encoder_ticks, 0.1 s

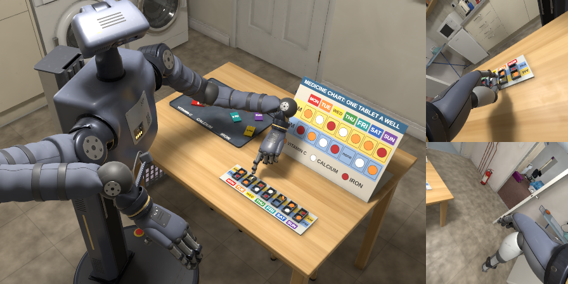R joints 35 122 -20 131 103 -53 31, 383 -379 390, 0 0 -100, 100 0 0, 96, tips 15 -12 123, 21 106 124, 4 106 125, -13 107 122, -28 104 102. L joints 20 38 -13 86 82 -100 -88, 447 287 48, -1 -6 -100, 21 98 -6, 0, tips 32 -78 95, 29 -110 121, 5 -40 64, -10 -38 59, -22 -37 54. Torso joints 684. Base. Camera 661 -912 1236, -24 70 -67, 95 33 0
2441,3437,1820,3536,3226,1441,2403,96,15,-12,123,21,106,124,4,106,125,-13,107,122,-28,104,102,2277,2482,1901,3023,2977,915,1048,0,32,-78,95,29,-110,121,5,-40,64,-10,-38,59,-22,-37,54,684,0,0,2048

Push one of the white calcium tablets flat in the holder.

2442,3437,1820,3536,3226,1441,2403,96,15,-12,123,21,106,124,4,106,125,-13,107,122,-28,104,102,2272,2475,1895,3005,2968,929,1029,0,32,-78,94,29,-110,121,5,-40,64,-10,-38,59,-22,-37,55,684,0,0,2048
